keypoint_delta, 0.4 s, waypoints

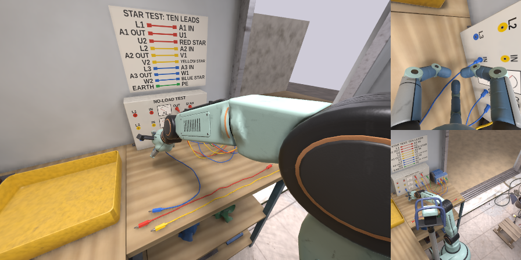R -173 368 476, -49 70 52, 38 -36 85, 20, tips 0 -18 132, 16 9 132, -15 9 132. Base. Head -24 30. Camera 1307, 0 51 86, 100 0 0

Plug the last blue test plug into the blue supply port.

R542501438483507435450512434t500500501i501500500m500500500 B500500500 E500500
